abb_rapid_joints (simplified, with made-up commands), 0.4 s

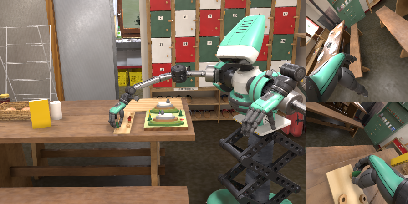R joints 106 41 -109 52 114 -38 -17, 740 -316 39, 4 2 -100, 94 34 4, 16, tips 15 31 125, 24 63 125, 6 62 126, -10 40 66, -22 39 59. L joints -27 71 85 105 88 -98 -4, 374 544 285, -1 0 -100, -100 0 1, 96, tips 15 12 123, 21 -106 124, 4 -106 125, -13 -107 122, -28 -104 102. Torso joints 152. Base. Camera 987 1407 693, -25 -92 -29, -96 27 -3
T_ROB_R: MoveAbsJ [105.8,41.1,-109.4,52.0,113.7,-37.9,-17.2], v10, fine, tool0;
T_ROB_R: g_MoveTo 16.2;
T_ROB_R: Set_thumb [15.2,31.5,124.8];
T_ROB_R: Set_index [24.2,63.3,125.1];
T_ROB_R: Set_middle [6.5,62.1,125.5];
T_ROB_R: Set_ring [-9.9,40.0,65.6];
T_ROB_R: Set_little [-21.6,39.4,59.4];
T_ROB_L: MoveAbsJ [-26.5,71.3,85.3,104.7,88.0,-98.2,-4.1], v10, fine, tool0;
T_ROB_L: g_MoveTo 96.0;
T_ROB_L: Set_thumb [15.1,12.0,123.1];
T_ROB_L: Set_index [21.1,-105.7,124.2];
T_ROB_L: Set_middle [4.0,-106.2,125.3];
T_ROB_L: Set_ring [-12.5,-106.9,121.5];
T_ROB_L: Set_little [-28.1,-104.4,102.2];
Set_torso [152.5];
Set_base [0.0,0.0,0.0];

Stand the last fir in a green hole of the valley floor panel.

T_ROB_R: g_MoveTo 0.8;
T_ROB_R: Set_thumb [15.2,38.4,123.0];
T_ROB_R: Set_index [23.2,61.2,124.8];
T_ROB_R: Set_middle [6.5,58.3,124.0];
T_ROB_R: Set_ring [-10.0,40.1,65.7];
T_ROB_R: Set_little [-21.3,39.3,59.5];
Set_base [0.0,0.1,0.0];
